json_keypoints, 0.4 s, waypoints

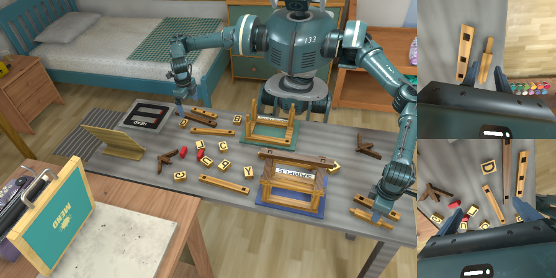R 351 -393 162, 0 0 -100, -100 8 0, 110. L 590 390 58, -1 0 -100, 97 -23 -1, 36. Base. Camera 1253 183 1001, -62 -35 -70, -38 92 -12
{"right": {"points": [351.5, -393.0, 281.7, 415.8, -397.9, 161.5, 286.2, -388.0, 162.0]}, "left": {"points": [590.8, 390.3, 178.4, 617.4, 383.5, 58.3, 562.7, 396.3, 58.6]}, "base": [0.0, 0.0, 0.000]}

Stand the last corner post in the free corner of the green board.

{"right": {"points": [351.2, -393.0, 282.1, 415.6, -397.9, 161.8, 285.9, -388.0, 162.3]}, "left": {"points": [588.6, 390.1, 133.3, 615.4, 383.5, 13.2, 560.6, 395.8, 13.5]}, "base": [-0.1, 0.0, 0.000]}
